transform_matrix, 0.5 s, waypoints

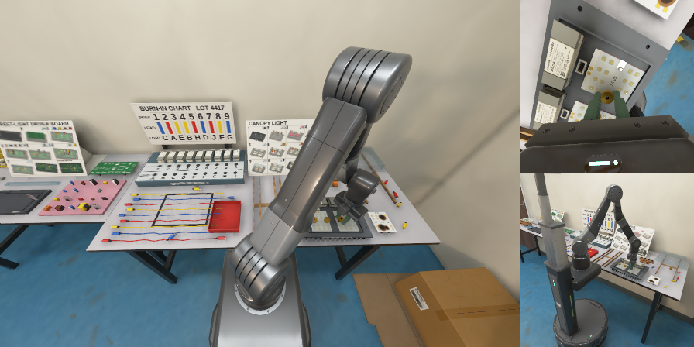R 293 -342 61, 1 0 -100, -86 -50 0, 22. Base. Head 0 45. Camera -88 -2 709, 71 0 -71, 0 -100 0
matrix: 0.503 -0.864 0.005 0.293 -0.864 -0.503 -0.002 -0.342 0.004 -0.004 -1.000 0.061; gripper: 0.022
base: 0.000 0.000 0.000
head: -0.001 0.784

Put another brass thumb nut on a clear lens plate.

matrix: -0.292 -0.956 0.003 0.293 -0.956 0.292 -0.003 -0.342 0.002 -0.004 -1.000 0.060; gripper: 0.013
